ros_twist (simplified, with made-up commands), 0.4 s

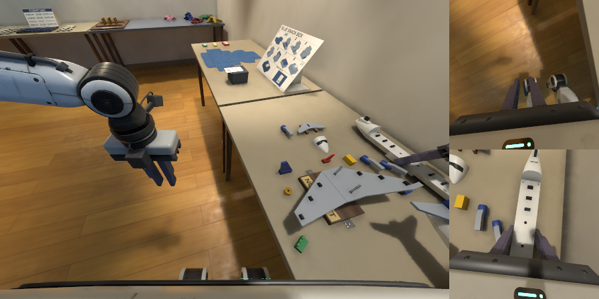R 488 -680 30, 40 11 -91, 26 -97 0, 56. L 356 160 109, 0 0 -100, -2 -100 0, 25. Base. Head 0 49. Camera 149 -1 475, 66 0 -75, 0 -100 0

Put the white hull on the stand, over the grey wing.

right_twist: {linear: {x: -0.004, y: 0.007, z: 0.229}, angular: {x: -0.03, y: 0.00, z: 0.07}}
right_gripper: {position: 0.046}
left_twist: {linear: {x: 0.000, y: 0.000, z: 0.000}, angular: {x: 0.00, y: 0.00, z: 0.00}}
left_gripper: {position: 0.025}
cmd_vel: {linear: {x: 0.000, y: 0.000}, angular: {z: 0.000}}
head: {pan: 0.00, tilt: 0.00}
